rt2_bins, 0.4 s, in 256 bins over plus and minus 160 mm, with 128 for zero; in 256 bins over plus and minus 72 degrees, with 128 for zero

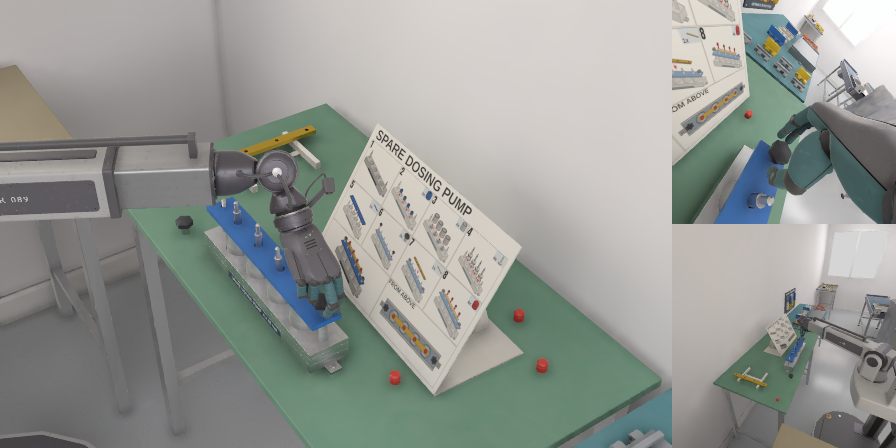R 618 -373 140, 0 1 -100, 3 -100 -1, 43, tips 14 18 122, 24 76 123, 7 77 123, -8 29 71, -17 30 63. Base. Camera 86 -1389 1220, 38 68 -63, 87 -49 -1

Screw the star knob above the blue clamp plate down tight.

0 129 128 128 128 128 210 139 128 128 128 128 128 128 128 127 128 128 129 132 128 129 131 128 128 128
